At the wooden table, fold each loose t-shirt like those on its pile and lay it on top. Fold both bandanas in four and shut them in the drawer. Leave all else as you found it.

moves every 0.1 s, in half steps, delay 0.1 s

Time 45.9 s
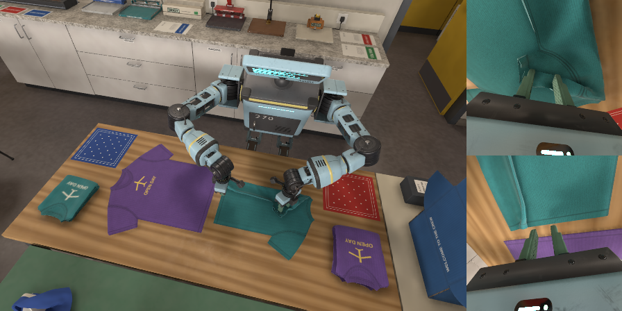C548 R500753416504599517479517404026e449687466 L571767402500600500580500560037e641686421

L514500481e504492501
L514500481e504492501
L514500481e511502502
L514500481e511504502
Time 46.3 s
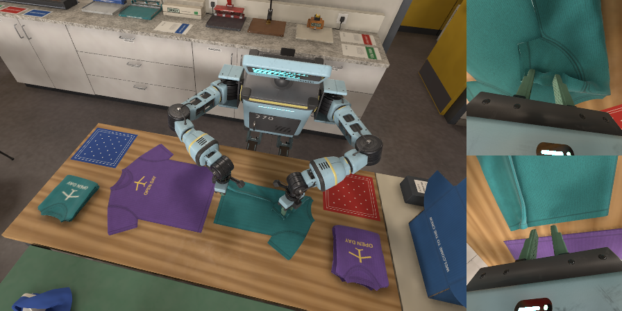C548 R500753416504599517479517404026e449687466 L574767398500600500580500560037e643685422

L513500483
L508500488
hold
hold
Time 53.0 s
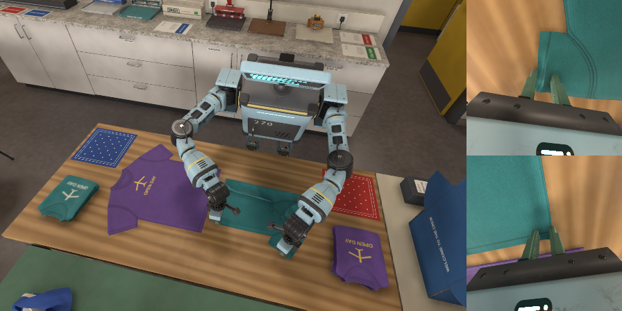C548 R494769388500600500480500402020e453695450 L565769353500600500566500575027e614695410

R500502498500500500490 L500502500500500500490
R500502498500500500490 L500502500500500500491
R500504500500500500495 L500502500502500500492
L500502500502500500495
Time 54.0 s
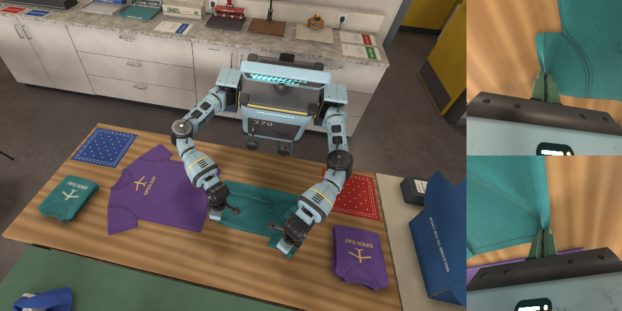C548 R494769387500600500480500402003e453695450 L565769353500600500566500575004e613695410

hold
hold
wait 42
R498496500496500501500 L500488500496496501500
R500490500492500502500 L500472502494490501500
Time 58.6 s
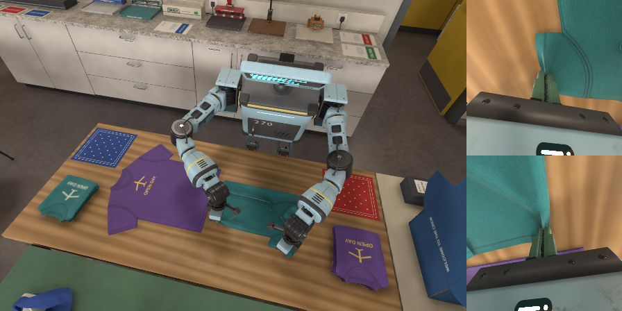C548 R494769387500600499480499402003e452695450 L565768353500600499565501576004e615694410

R500486502490500502500 L503462505492486502500
R501486504490500502500 L502460510490484502500
R499488504488502502500 L503460514491482504500
R501486504486500503500 L504458520491482504500e541456501
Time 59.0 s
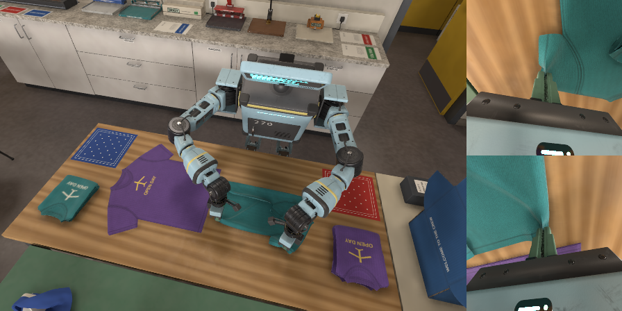C548 R494766388498600491479491403003e449693452 L566760355498600492556507583004e623687409

R502484508486500503500 L506456529489480504500
R501484512486500503500 L508458537489478504500
R501488514484500503500 L510460545487478507500
R503488514484500503500e484484514 L513464550487478507500
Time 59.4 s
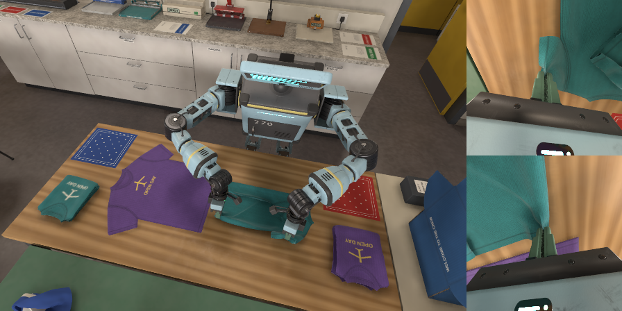C548 R495763390496598479480479404003e445691456 L567751363496598482541518589004e634677410

R504488518485500505500 L514470558488476509500
R504488520482500504500 L514476565488474509500e542462516
R502494520482500504500 L515484568488474511500
R502494520482500504500 L513492569488476511500
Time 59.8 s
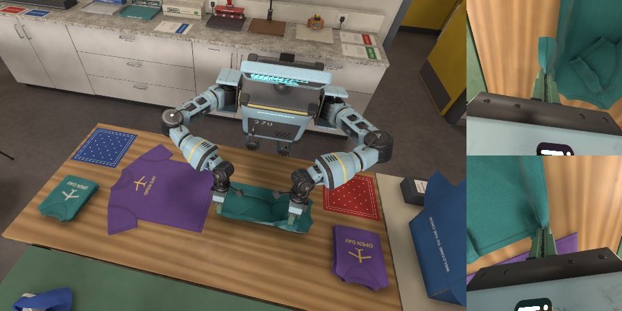C548 R495760395493594467481466408003e441689459 L570745377494595471523530593004e644669414

R502498520482500504500 L515504568488476511500
R502500518482500504500 L514510565488476511500
R502506518484500503500 L513520561488476513500e517502505
R503508516484500503500 L512526555488476513500
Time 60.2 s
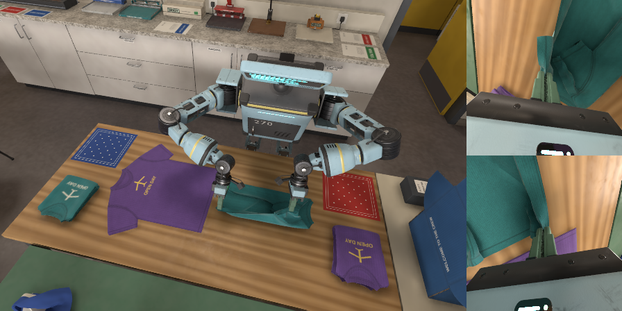C548 R496760399491589455482454413003e438690463 L573747391492592461503540592004e649669415

R503508514484500503500 L510532547488478513500
R502508512484500503500 L508536539490480512500
R502510510486500503500 L507540531490482512500
R501512506486500503500 L505538523490482512500
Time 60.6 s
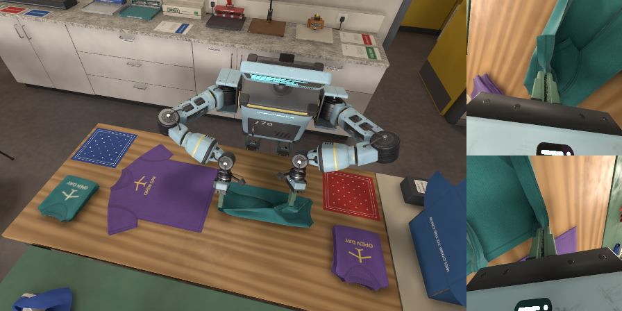C548 R497762402489583445483444419003e437693464 L575755400490587452486547587004e650675414

R501512504486500503500 L503538516490484512500
R501510504488500502500e502508500 L501536512492486512500
R500510502490500502500 L501532506494488509500
R500508500492500502500 L500526502493490508500
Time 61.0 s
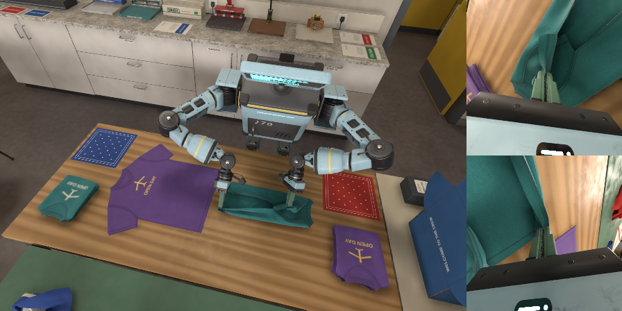C548 R497765402487578438484437424003e437696465 L575762403488583446472550582004e648684413

L500516502497494505500
L500506502498498502500
hold
hold
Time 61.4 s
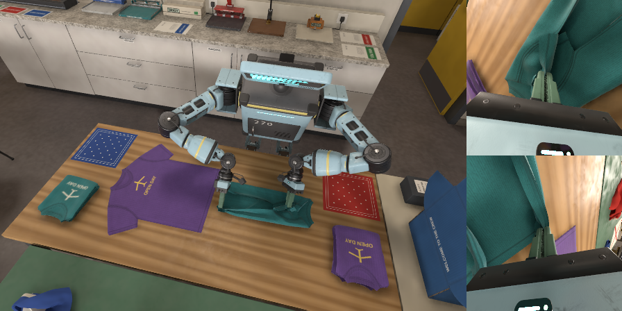C548 R497765402487577437484436425003e437697465 L575765404488582444469551580004e648687412

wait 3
R502502508
R503502514 L498500502
R503502516 L499500504
R503502514 L499500506
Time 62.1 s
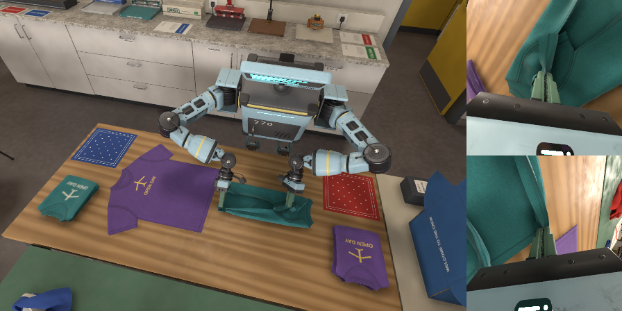C548 R497765404487577437484436425003e437697465 L575764404488582444469551580004e648687412

R502502508 L499500504
hold
hold
hold
hold
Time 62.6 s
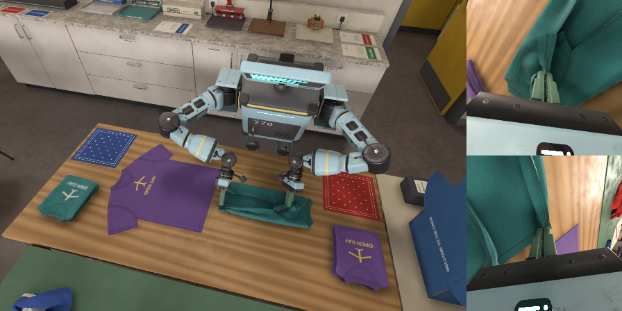C548 R497766406487577437484436425003e436698465 L575764405488582444469551580004e648687412

R500498502500500500520 L500498500500500500521
R501496504 L500496502
R501496506 L501496506
R502498510 L500498510502500500500e494494499
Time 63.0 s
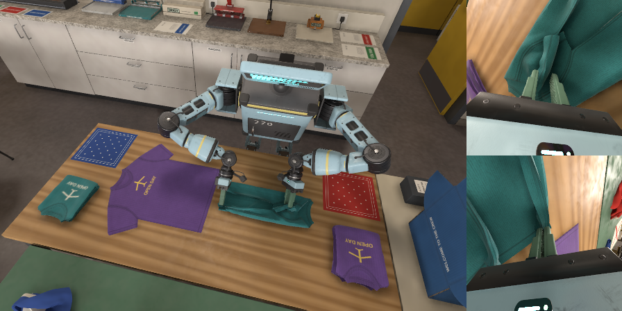C548 R498765407487577437484436425008e436697466 L575764405488582444469551580025e648687412

R504500520504500499500 L500498520506500499500e496494499
R507500531510500498500 L503498532512500498500e496490499
R507496542514500497500 L508494539516500497500
R501490545518500496500 L512490538517502494500
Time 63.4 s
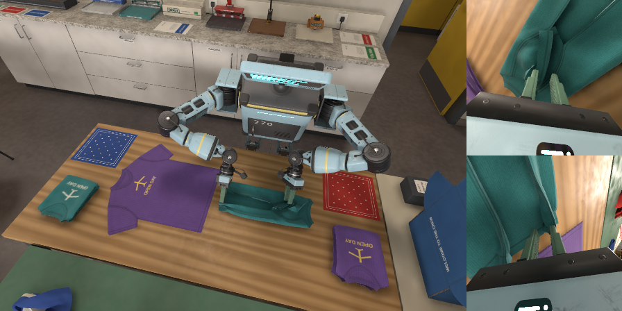C548 R499765413488581442483441421023e435697467 L576763412489586450470545584025e647684412

R494482538522500495500 L522482526521504493500
R486476530523500495500 L529476512523506493500
R483472526525500495500 L535470503523508493500
R481470526525500495500e483462524 L536466498523508493500
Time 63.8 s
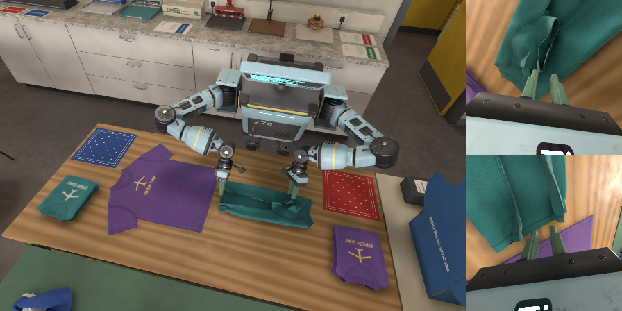C548 R496760420491590457481456412023e431691471 L582758415492594466476532592025e656678416

R479468525523500495500 L536466496523508491500
R481470525523500495500 L534468497523508491500
R482472522522500495500 L530470498521506493500
R484472520520500496500 L530472498519506494500
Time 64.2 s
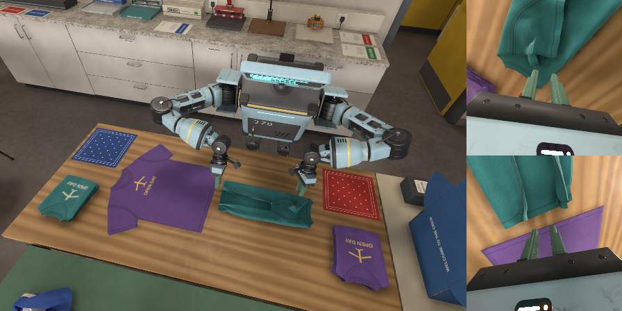C548 R492753426495596473480472406023e428685477 L589751415495598482482517597025e665673421

R485478517518500498500 L526478499515506495500
R488482513514500499500 L520482498511504496500
R493492508508500498500 L512490499507502496500
L504496499
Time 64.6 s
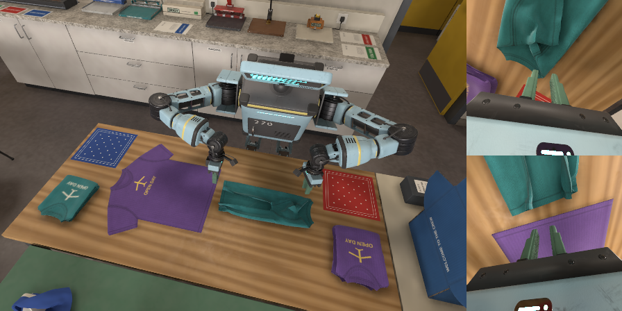C548 R490749429496598483480482404023e427683479 L594747414498600491486508599025e669671424

hold
hold
R504502489500500500490 L497500497500506500512e496494499
R505502476502500500500 L497500495500510500500e494492499
R507504468 L496500493500514500500
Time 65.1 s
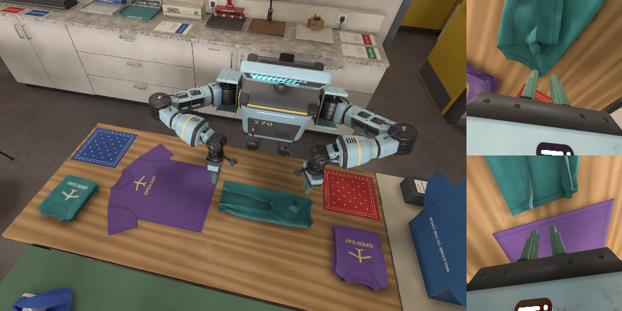C548 R490749427497598483480483404013e428683477 L593746414498600492489508599036e668670424

R509504465502500500500 L498502492500516500500
R510504461502500500500 L498500490500516498500
R509506457502500500500e524496466 L496500491502516498500
R511506455504500499500 L494500491502518500500
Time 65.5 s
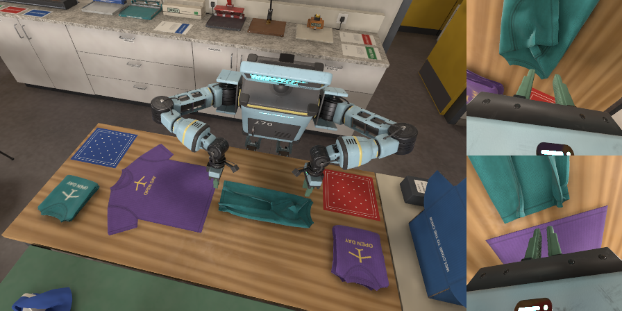C548 R492750419497599485480485403013e432683470 L593746412498600492501508600037e668670424

R512504450 L496500491500520500500
R512506448504500499500 L496500489500522498500
R513506446504500499500 L496500489500524498500
R513506446502500500500 L496500489502524500500
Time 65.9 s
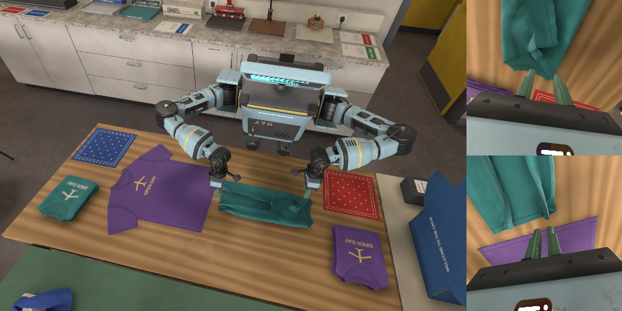C548 R494752408497599488479488403013e439684462 L592747410498600493517507598037e667671423

R513508446502500500500 L495500487502524500500
R512516450504500499500e532506469 L493500487500524498500
R511526457e534510468 L493500487500526498500
R506538472e521518481 L495500485500528500500
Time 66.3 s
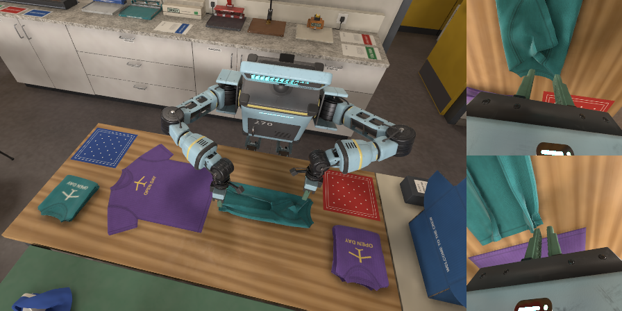C548 R497754396498600491479491403013e446685455 L591746407497600494535507593037e665671422

R504548491500500500500e509524492 L495500485502528500500
R503546503e505522495 L493500487502526498500
R503542514 L493500487500528498500
R505528522 L493500485500528498500
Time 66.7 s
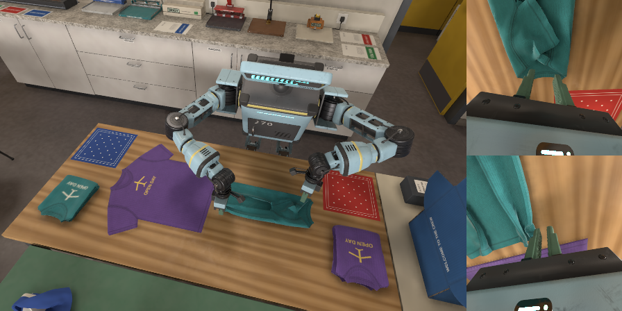C548 R498764395498600491479491403013e448690454 L589747404497600496554505584037e664672421

R507516531 L495500485500528498500e487496495
R507508531 L495498485500528500500e489496496
R504504528 L493498485502528500500e493502495
R506502527 L493500485502530498500e491502494
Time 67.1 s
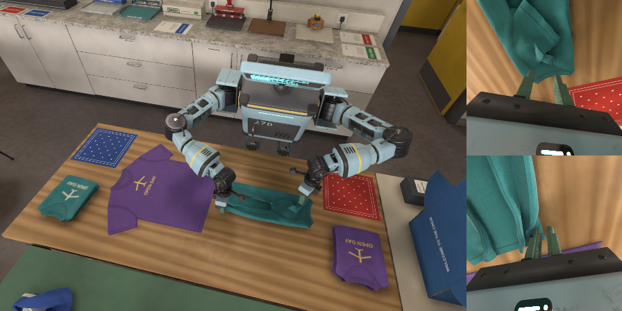C548 R499768401498600491479491403013e445691456 L588746400497600497571505570037e662672420

R506502529 L495502487500528498500e491498496
R507500531 L495500487500528498500e493504495
R507500531 L495500485500528498500e489502494
R506500529 L493500485502526500500
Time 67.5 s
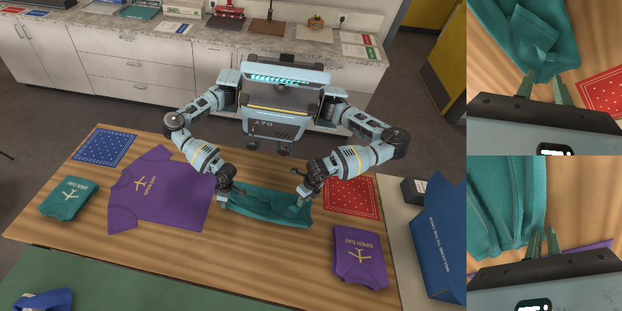C548 R501768408498600491479491403013e443691458 L587746397498600498585503552037e659672419

R506502529 L493500487502526500500
R506500529 L495500487500526498500
R507498531 L495500487500524498500
R511488530500506500500 L496500489500524500500
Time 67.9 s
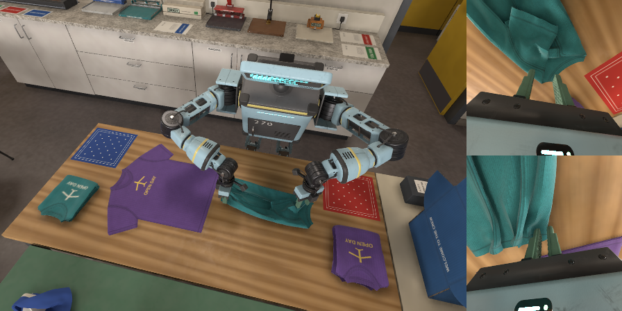C548 R502768414498600491479491403013e441691460 L585747394499600499594502534037e657673417

R519476531500512498500 L496500489500522500500
R527466523500520498500 L496500489502520498500
R532464518500528498500 L496500491502520498500
R538462514499534496500e515480485 L496500489500520500500
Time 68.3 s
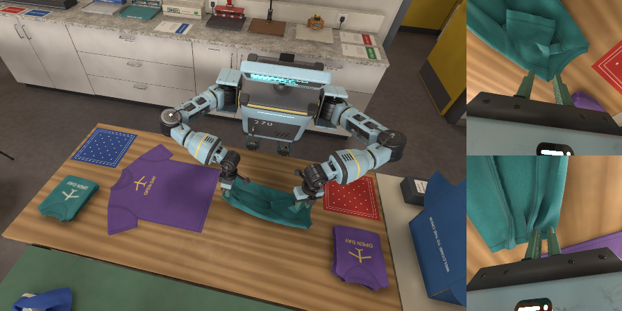C548 R507762420498600491468491406013e442689459 L584747392499600500598501518037e655674416

R538460514499536496500e521476481 L496500491500518500500
R540460514499534496500 L496500491500518500500
R535462513501532496500 L496500491500516500500e491496498
R529470512502528498500 L498500492500514498500
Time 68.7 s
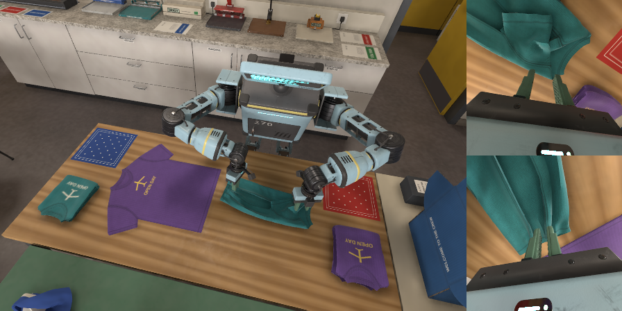C548 R515753423498600491444491418013e446684455 L584747390499600500600501504037e654674416

R524476509500522498500 L499500494500512498500
R513488505500512498500
L500498498
R500500500
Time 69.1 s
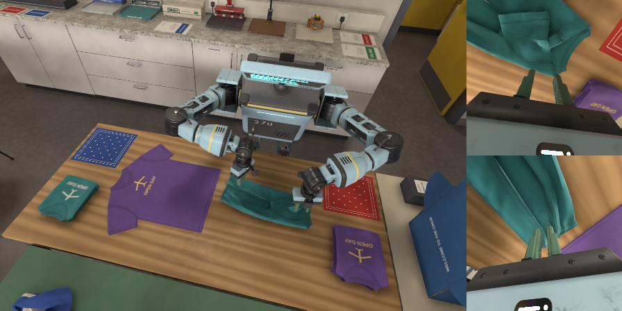C548 R519749425498600491433492426013e448682454 L583747389500600500600500497037e653674416

hold
hold
B500504500
B500512500
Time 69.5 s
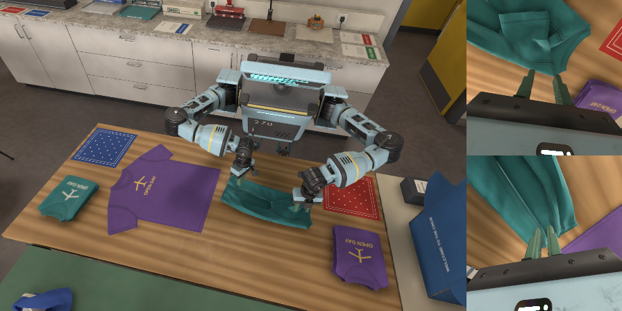C548 R520749425499600491433492426013e448682454 L583746388500600500600500497037e654674415

B500520500
B500526500
B500530500
B500530500
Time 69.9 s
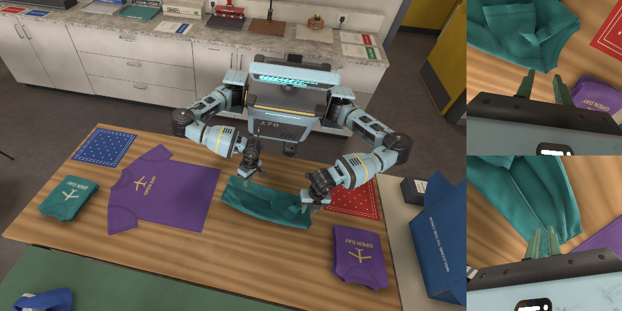C548 R530749423498600491433492426013e459682451 L594746386500600500600500497037e664674413

B500528500
B500523500
B500516499
B500508499
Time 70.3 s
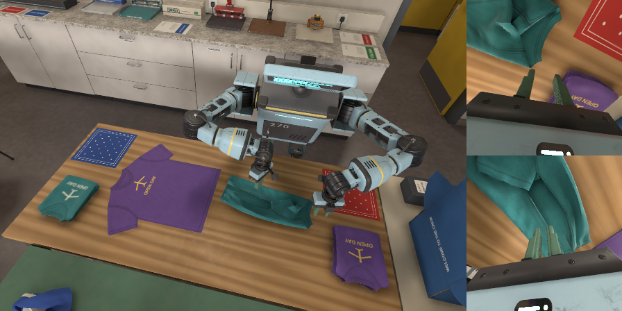C548 R541749421498600491433492426013e469682449 L605747384500600500600500497037e674674411

hold
hold
L498500500
hold
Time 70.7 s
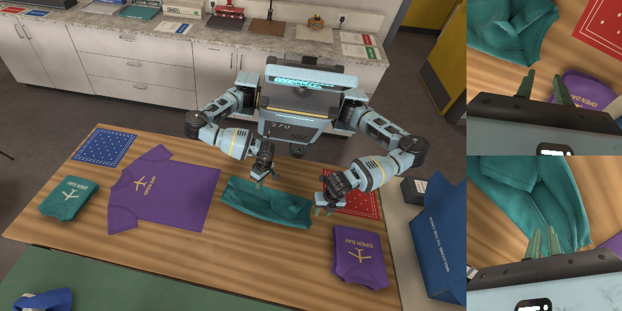C548 R540749421498600491433492426013e469682449 L604746384500600500600500497037e674674411

hold
hold
hold
R514502497500506500524 L498504500500502500500
R528506496500514498500 L496506499502504500500
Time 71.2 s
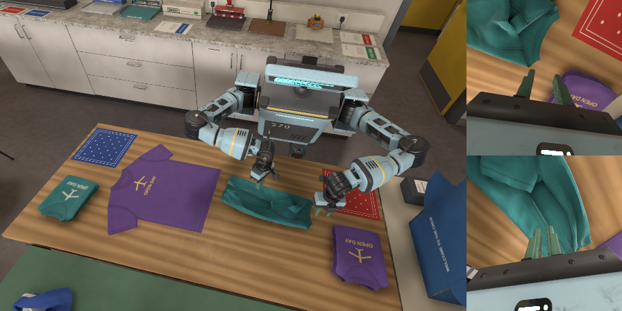C548 R541749421498600491433492426013e470682449 L604747384500600500600500497037e674674411

R536508494498518498500 L493510497
R540508494498522498500 L491510498502504500500
R546508494499524496500 L492512500504506499500
R550510493499526496500 L492512500504506501500
